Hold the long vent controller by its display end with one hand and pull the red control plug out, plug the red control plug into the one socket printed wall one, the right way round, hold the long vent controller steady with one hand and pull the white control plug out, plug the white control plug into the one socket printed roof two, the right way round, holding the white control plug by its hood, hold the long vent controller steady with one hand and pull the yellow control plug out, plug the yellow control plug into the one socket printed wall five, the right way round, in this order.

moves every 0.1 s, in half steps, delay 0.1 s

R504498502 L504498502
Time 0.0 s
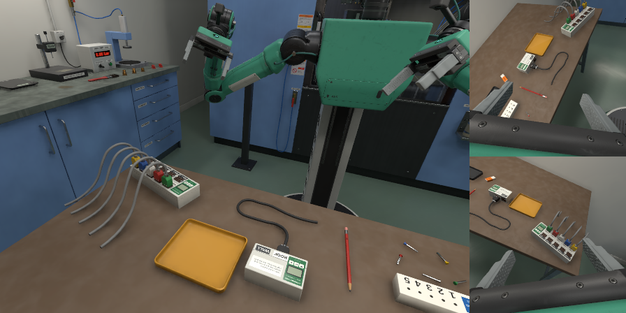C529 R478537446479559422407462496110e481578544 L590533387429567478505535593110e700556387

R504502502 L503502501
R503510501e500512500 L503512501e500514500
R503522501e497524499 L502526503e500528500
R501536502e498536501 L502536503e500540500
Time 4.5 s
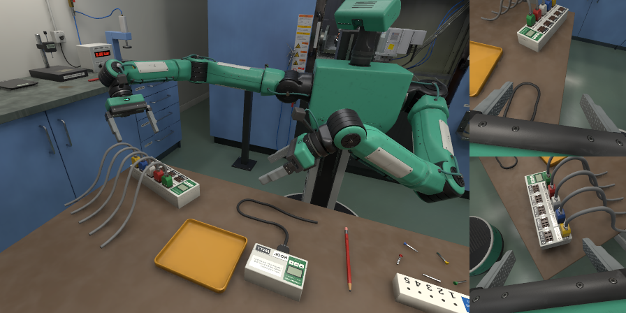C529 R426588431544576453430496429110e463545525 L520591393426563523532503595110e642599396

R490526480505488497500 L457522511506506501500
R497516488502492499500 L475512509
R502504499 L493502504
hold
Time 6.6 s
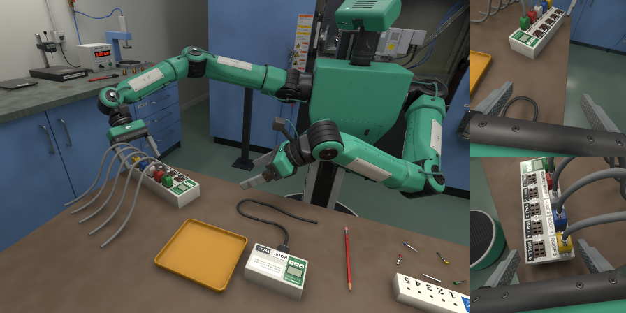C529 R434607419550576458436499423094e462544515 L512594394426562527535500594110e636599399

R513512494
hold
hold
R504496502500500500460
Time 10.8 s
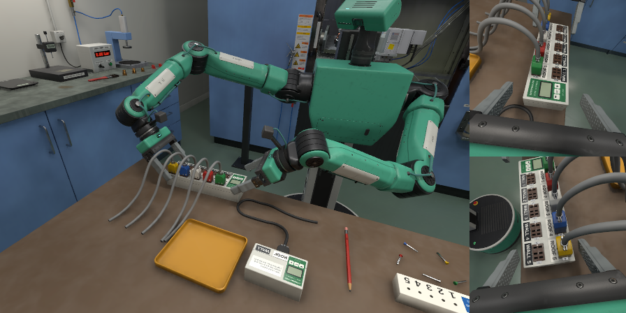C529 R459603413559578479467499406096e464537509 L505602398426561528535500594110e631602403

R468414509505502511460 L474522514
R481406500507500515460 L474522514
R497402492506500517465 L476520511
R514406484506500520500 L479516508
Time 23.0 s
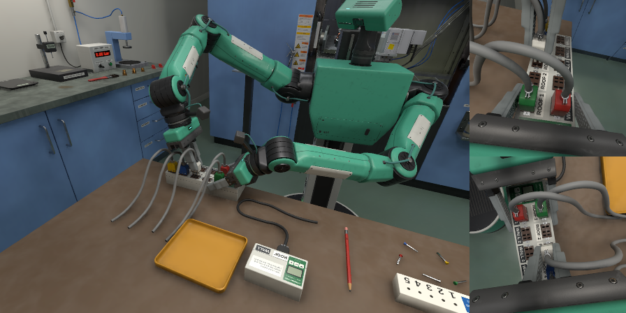C529 R477596401531595489466500406017e474517496 L489607405423557529535500594077e620595408

L500524500
hold
hold
hold
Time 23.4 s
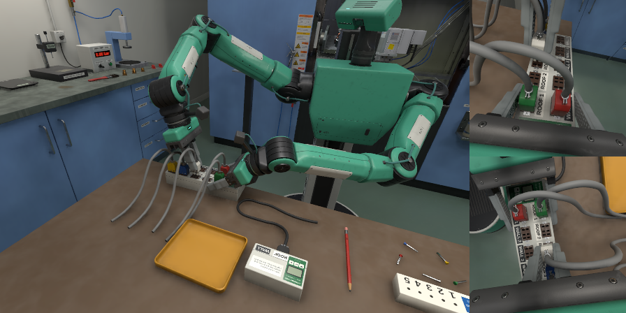C529 R477596401531594489466500406017e474517496 L489607405423557529535500594077e620595408

R518498495
R532496491
R536496489499500503500
R531500490
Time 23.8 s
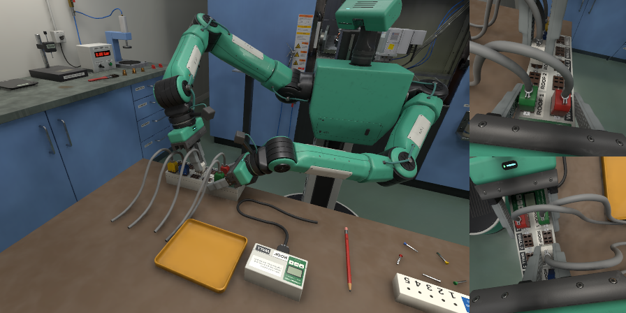C529 R481596400530595489466500406017e474516495 L489607405423557529535500594077e620595408

R523506492
R516510495
hold
R503500501
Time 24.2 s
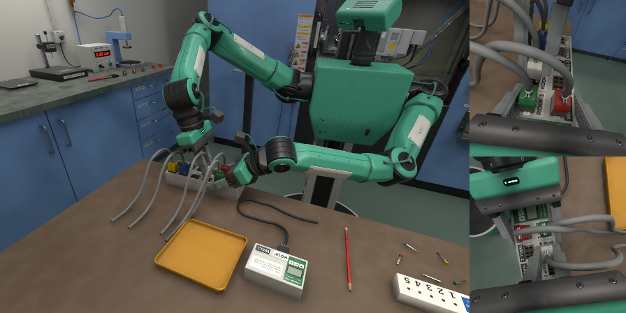C529 R486597399530595489466499406017e476515493 L489607405423557529535500594077e620595408

hold
hold
R501506497
R501514497501500497500
R500518500
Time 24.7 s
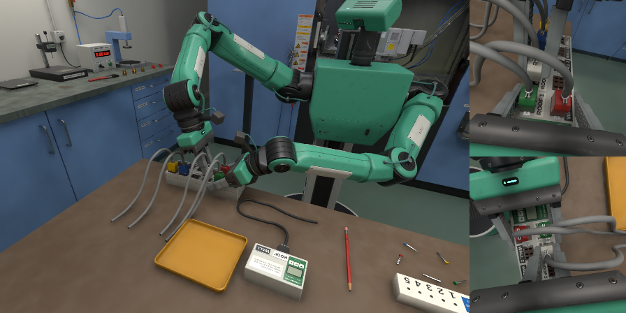C529 R485598398530595489466500406017e475515493 L489607405423557529535500594077e620595408

R503524501
R503530501
R503536501
hold
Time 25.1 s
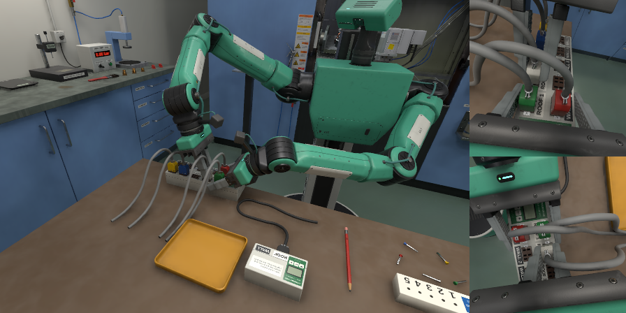C529 R485600398530595488466499406017e475516492 L489607405423557529535500594077e620595408

hold
R501512502
R501500502
R501498502 L500524500
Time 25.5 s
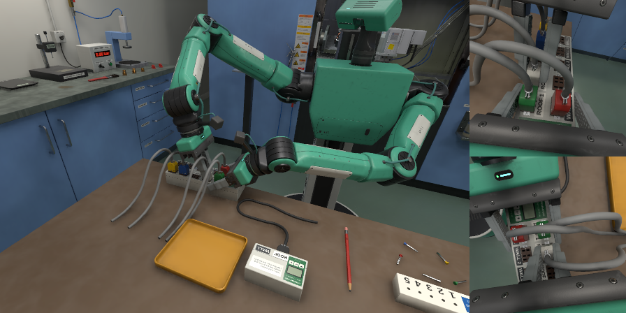C529 R485601398531594488466499406017e475517492 L489607405423557529535500594077e620595408

hold
hold
R503498501500500500512
hold
hold
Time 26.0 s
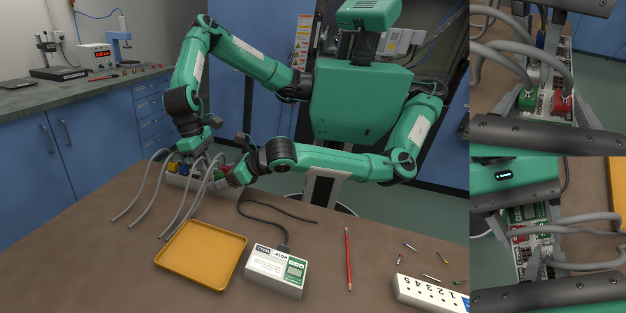C529 R486601398531594488466499406029e475516492 L489607405423557529535500594077e620596408

hold
R497488502 L501518502499498498500
R492470503 L503504501500500500500
R487444506 L504498502500500500514
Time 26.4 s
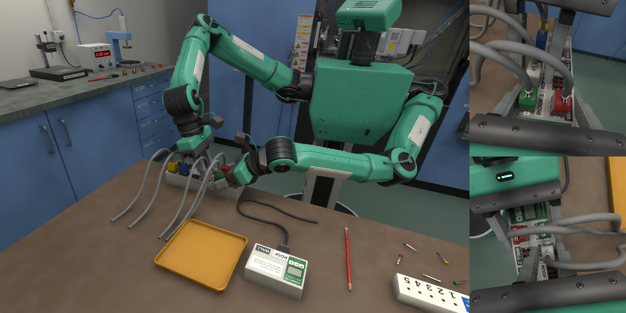C529 R485599398531594488466500406029e475516493 L489607405423557529535500594077e621596408

R482418509
R486424509 Le500488496
R494460506 Le506470484
L503496501e509456477
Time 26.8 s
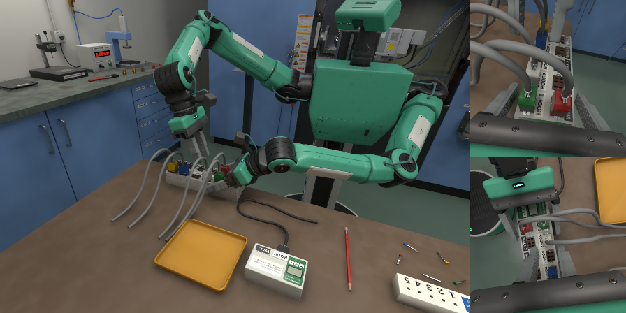C529 R481585400531594488466499406029e476512497 L489607406423557529535500594091e622593406

Le509448477
Le507448481
Le505450485
R501496502 Le501452490
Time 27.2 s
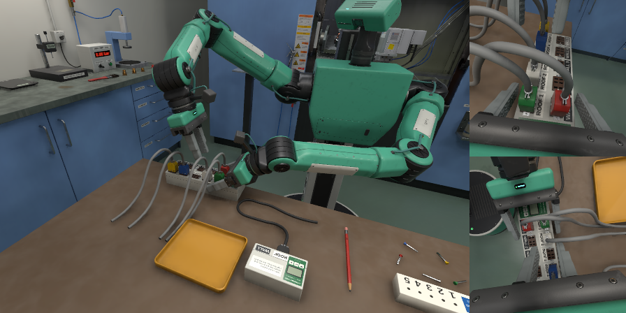C529 R481585400531594488466500406029e476512497 L488607405423557529535500594091e624584402

R484470508499500498500 L493496504499500498500
R460438516498500494504 L482496509500500496500e470476519
R434446527495500489500 L484498512500500496500e470488519
R415476535495500484500 L494498506499500498460
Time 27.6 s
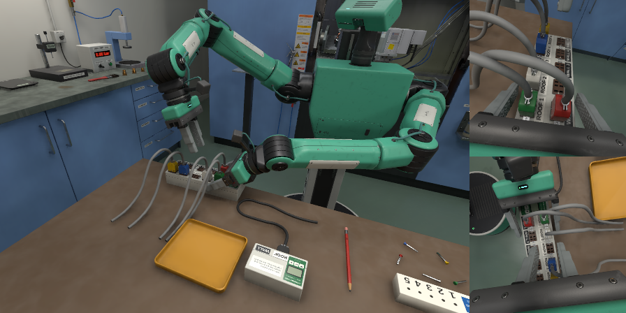C529 R477578401533594488466500406033e476512500 L486607406424558529535499594091e621576402

R405496537494500480500 L501498502500500500460
R405502537493500478500 L503498501500500500460
R419516532493500481500 L504498500500500500490
R442534525495500484500 L504498500500500500490
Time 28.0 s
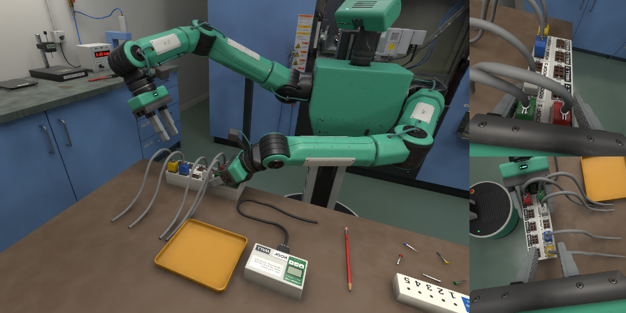C529 R454576410547586483466500406033e469524503 L485607407424559529535500594077e620575403

R485554510496500490500 L504498500500500500490
R525568494
R545574488 L503498501
R546572487
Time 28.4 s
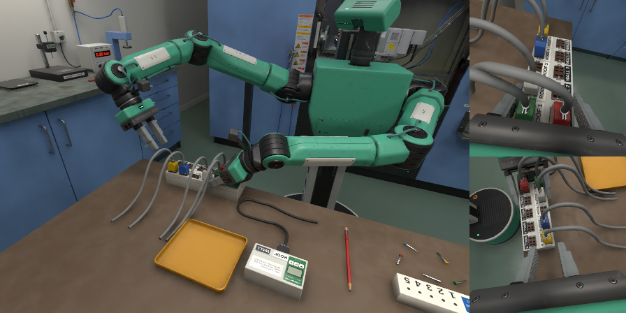C529 R452589410553583481466500406033e467530503 L485607407424559529535500594077e620575403

R539558490
R526540493
R515520498
R507506500
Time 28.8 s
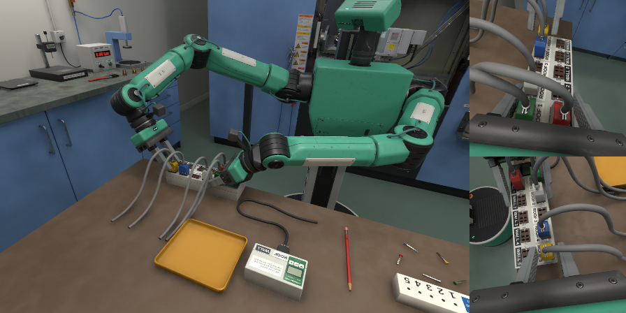C529 R459601408553583481466500406033e466532502 L485607407424559529535500594077e620575403

hold
hold
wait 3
R504494502 L503500501
hold
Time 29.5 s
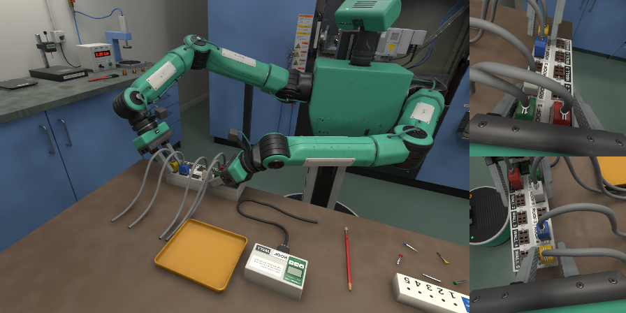C529 R459601408552583481466500406033e466532503 L485607407424559529535500594077e620575403

hold
hold
R502500503500500500494 L499514503
R500500504500500500467 L497524502
L497528502
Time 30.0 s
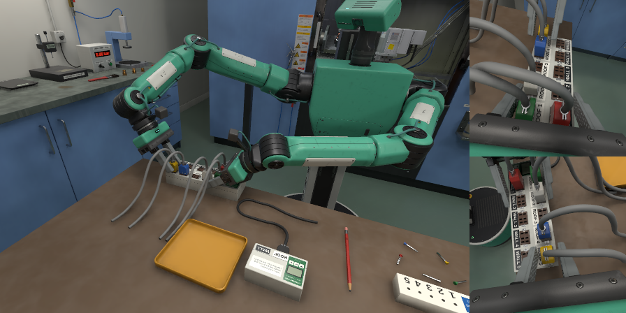C529 R460601408552583481466500406031e466532503 L485607407424559529535500594077e620575403

L497528502
hold
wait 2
R499496503500500500500
R499490503
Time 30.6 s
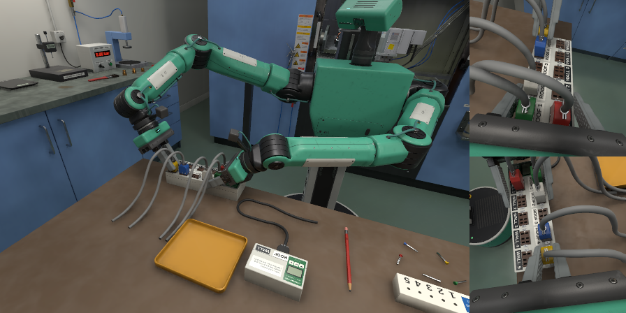C529 R460601408552583480465499406017e466533503 L485607407424558529535500594077e619576403

R498486501
R498484501
R498480501
R501478502
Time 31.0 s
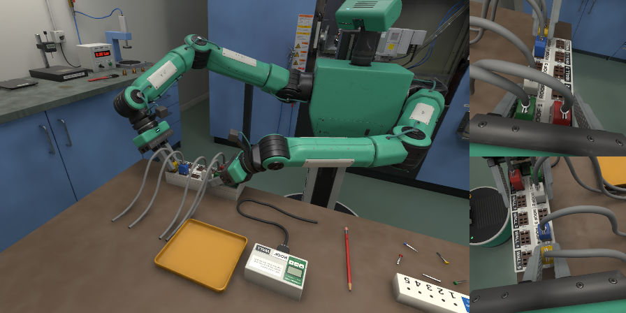C529 R459601409552583480465500406017e466533503 L485607407424558529536500593077e620576403

R500474500
R500474500
R500472500
R500472500
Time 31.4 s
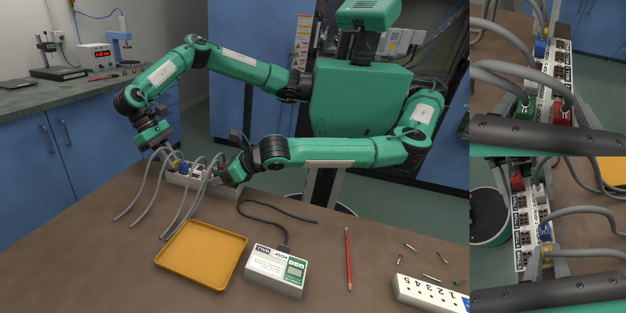C529 R459599409552583480465500406017e466532504 L485606407423557530536500593077e620577403

hold
hold
hold
R500502500 L498526501
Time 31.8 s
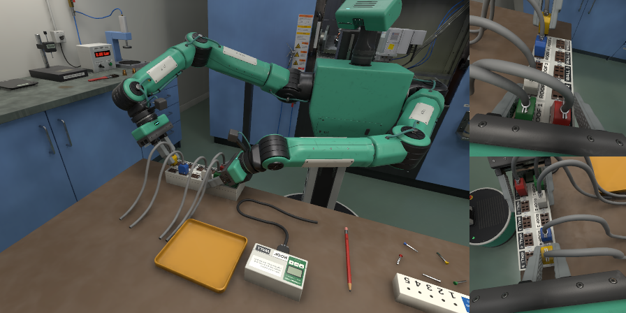C529 R459596409552583480465499406017e466531504 L485607407424558529536500593077e619576404

hold
hold
R500502500 L500526500
R497502499
hold
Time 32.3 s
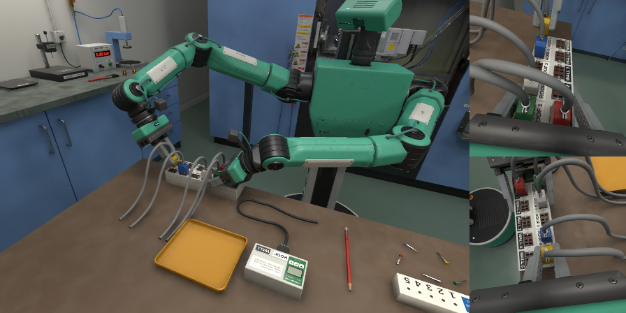C529 R459596409552583480465499406017e466531503 L485607407424558529536500593077e619577404

hold
hold
R508498516
R514496534
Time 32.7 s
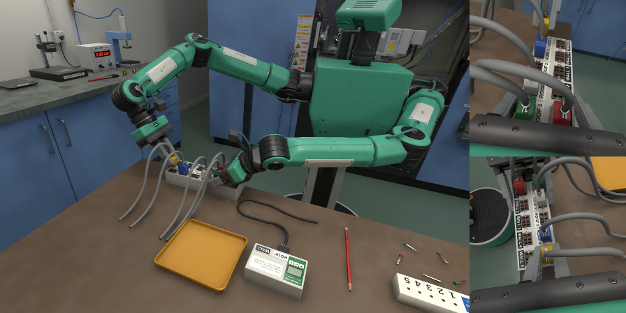C529 R459596409552583480465499406017e466531503 L485607407424558529536500593077e619577404

R515498538
R514502534
R511508524502500499500
R507510515
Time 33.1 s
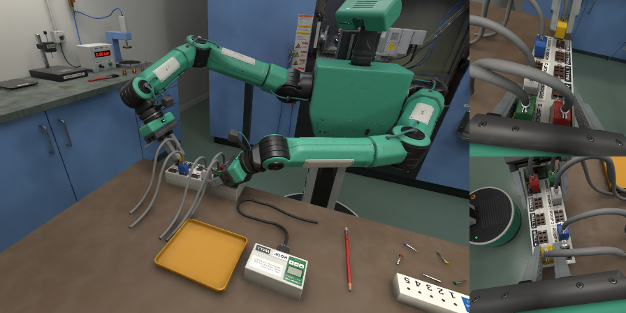C529 R462596416552583480465499406017e465534513 L485607407424557529536500593078e619577404

R504506507
hold
hold
hold
R498504501
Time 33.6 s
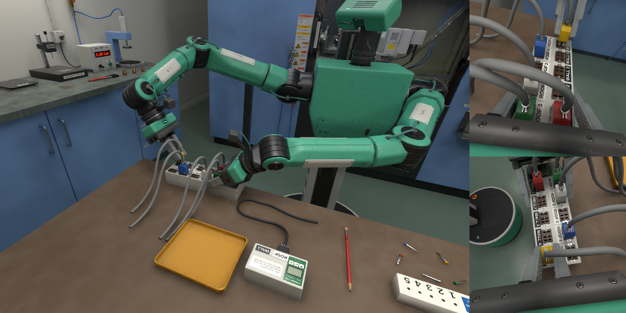C529 R463598418552583480465500406017e465535515 L485607407424557529536500593077e619577404

R498510501498500501500
R501516502
R501524502
R501532502
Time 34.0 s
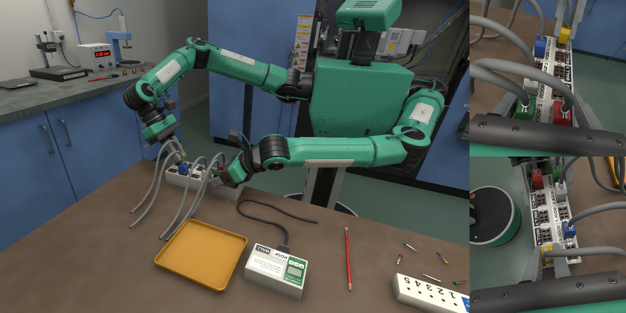C529 R463599418552583479465498406017e464536515 L485607407424557529536500593077e619577404

R501536502
R501536502
R501526502
R501512502
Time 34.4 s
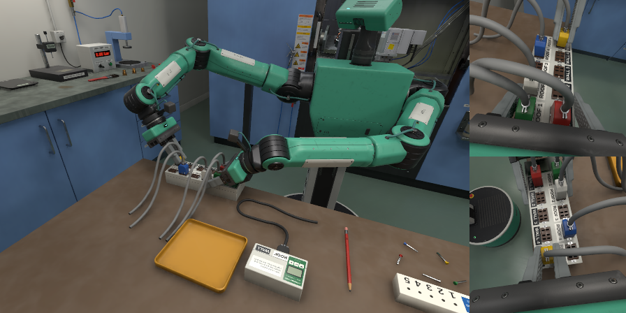C529 R463601418552583479465498406017e464536515 L485607407423557529536500593078e619577404

R499502503
R501498502
hold
hold
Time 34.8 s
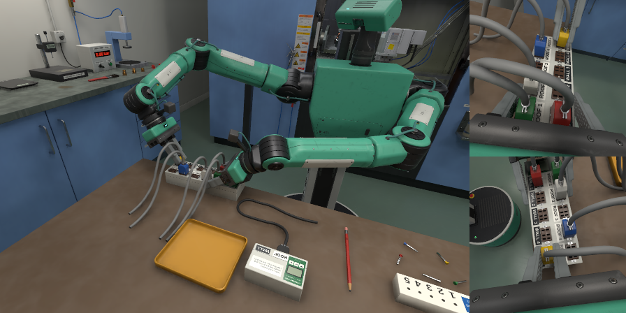C529 R463601418552583479465499406017e464536515 L485607407423557529536500593077e619577403

R501498502501500502540 L502512499
R501498502501500502540 L503502501500500500526
R501498502500500500540 L503500501
R504496502500500500540
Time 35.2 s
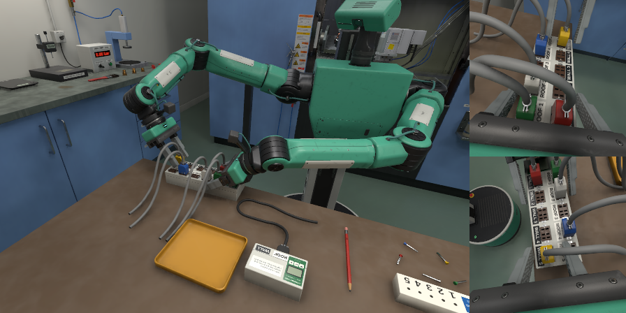C529 R462601418552583480465499406065e464536516 L485607406423557529535500594103e620577403

R504496502500500500533
L507494503
R496502493501500497500 L515488498
R491506486498500494500 L526476493
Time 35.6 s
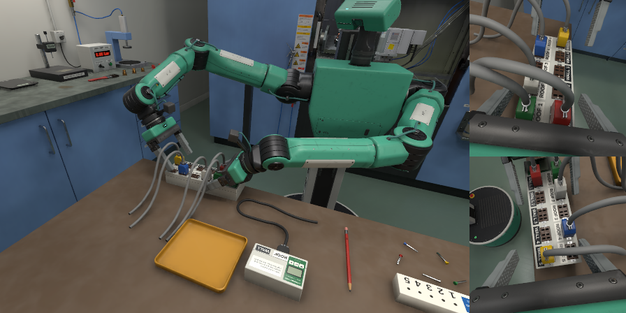C529 R462601417553582480465499406098e464536514 L486606407424557529535500593103e621576402

R496520486497500492500 L541460486
R502532492497500492500 L555448482
R507534496496500493497 L564440478500500500500
R509530499497502495488 L566436477
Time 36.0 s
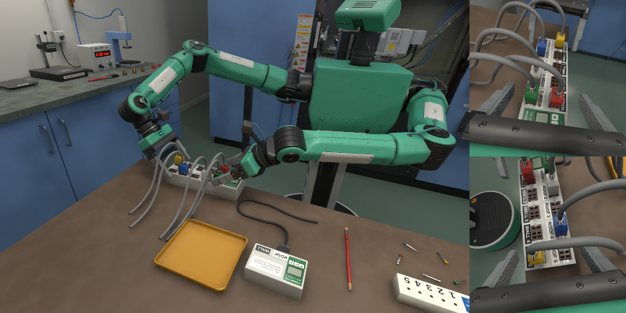C529 R461607414558579478465500406095e464538510 L496596402423558529535500594103e632570394

R506518501 L564438481
R504502502500500500460 L556446484
R503498501500500500460 L542460488
R503496501500500500490 L528474492
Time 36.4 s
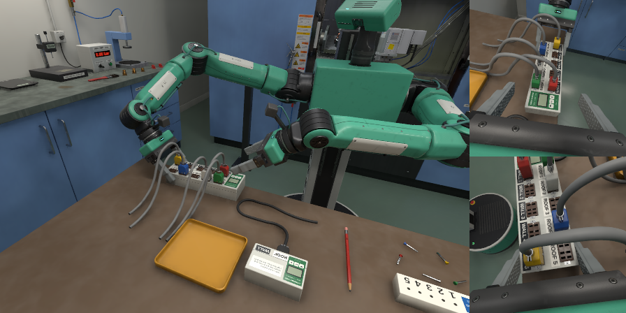C529 R462610414559578478465500406077e464539510 L507586398423558529535500594103e641565389

R504496502500500500490 L515486498
R504496502500500500490
hold
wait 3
R486496504500506500500
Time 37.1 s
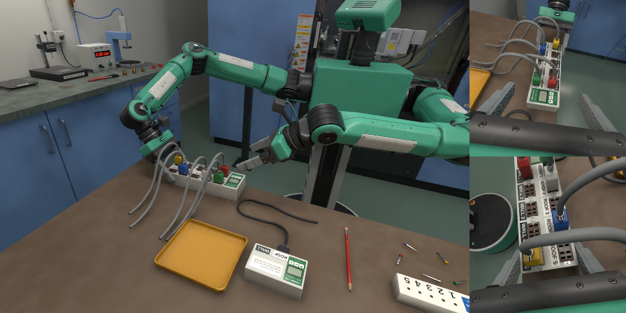C529 R462610414559578478465500407078e463539510 L509584398424558529535500594103e645564388

R467498507500512500500
R452498507500518500500
R446498508500520500500
R444496509500522500500
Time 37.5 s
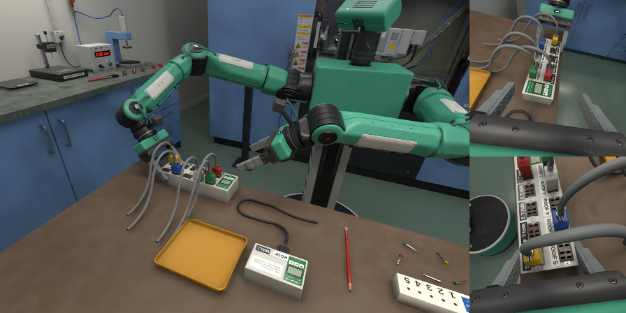C529 R455610415557578473458500409078e463540511 L509583398424558529535500594103e645564388

R445496511500522500500 L503498501
R447498510500520500500
R447498510500520500500
R455498507500518500500
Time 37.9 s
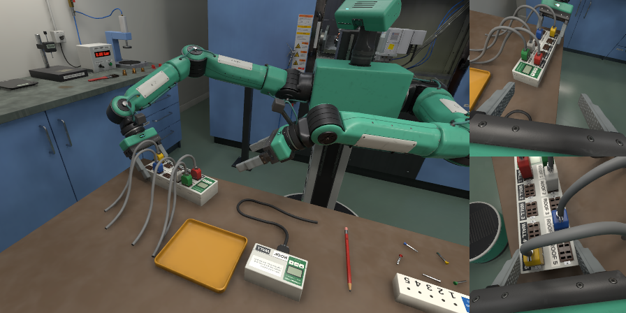C529 R443610417552578465444500417078e463542513 L509584398424558529535500594103e644564388

R464498506500516500500
R482498505
hold
hold
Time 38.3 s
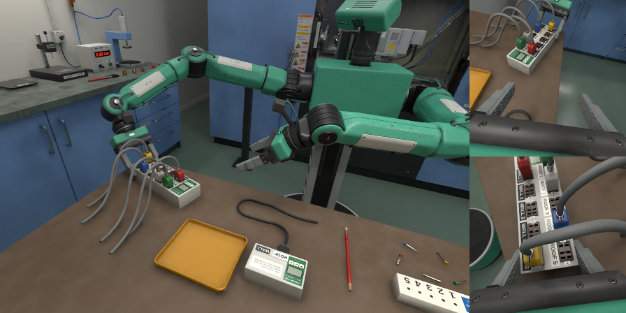C529 R435610418548578459436500423078e463543513 L509584398424558529535500594103e644564388

hold
R502498503500500500524
hold
hold
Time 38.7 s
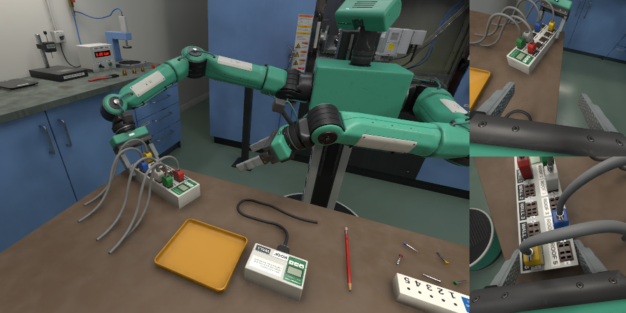C529 R434610418548578459436500423101e463543513 L509584398424558529535500594103e644564388

hold
R502490503
R497480507
R490466514
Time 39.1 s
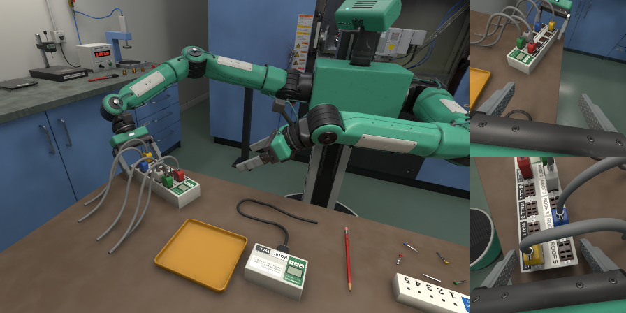C529 R434609418548578459436500423102e463543513 L509584397424558529535500594103e645564388

R481450522
R474436526
R470430528
R470430528
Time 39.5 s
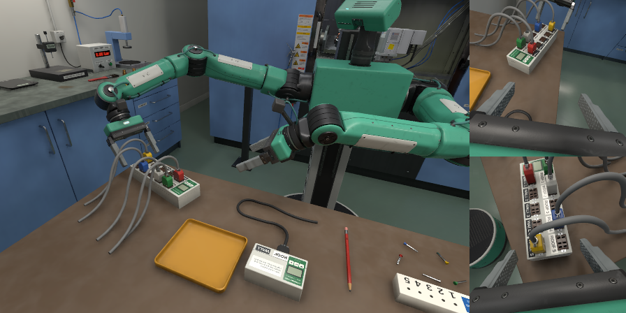C529 R430600422548578459436500423102e463542515 L509584398424558529535500594103e645564388

R472432527
R480444524
R487460517
R493472511
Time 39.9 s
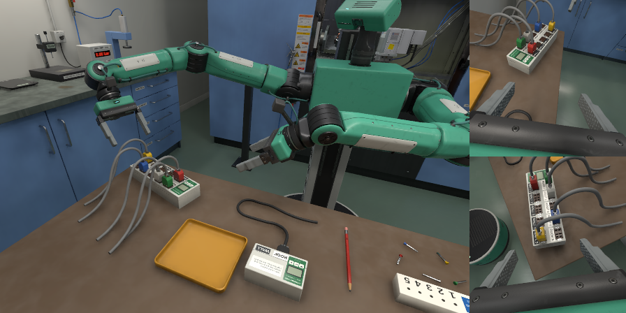C529 R423586427548578459436500423102e464538516 L509584398424558529535500594103e645564388

R499486506
hold
hold
hold
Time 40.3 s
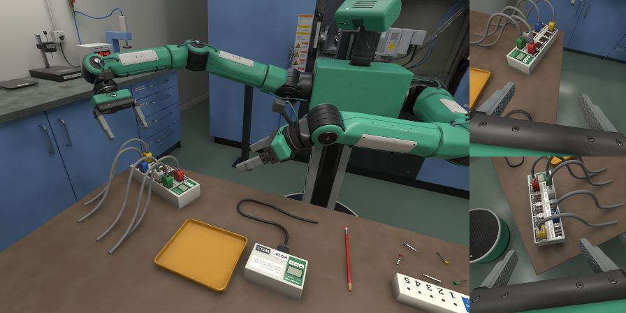C529 R422583428548578459436500423102e464537515 L509584398424558529535500594103e645564388

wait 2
R507496503
hold
R505496504
hold
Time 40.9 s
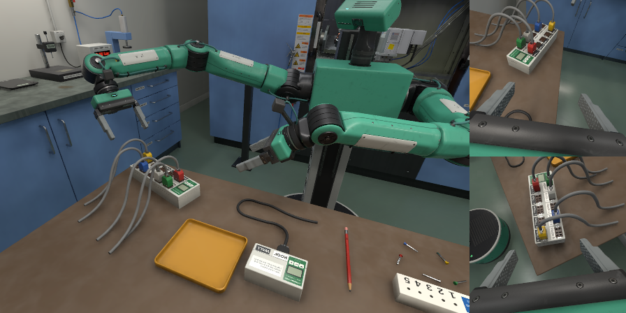C529 R422583428548578459436500423102e464537516 L509584398424558529535500594103e645564388

R504496502
hold
hold
hold
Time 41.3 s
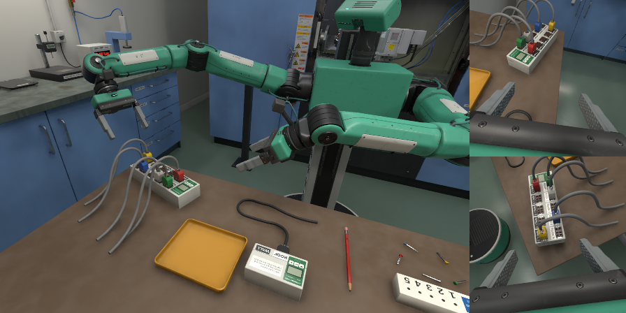C529 R422583428548578459436500423102e464537516 L509584397424558529535500594103e645564388

hold
hold
hold
hold
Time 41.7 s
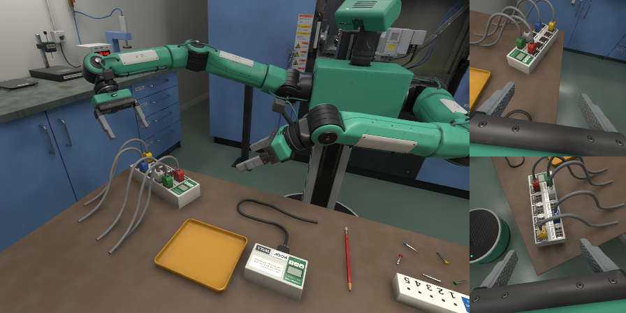C529 R422583428548578459436500423102e464537516 L509584398424558529535500594103e645564388

done
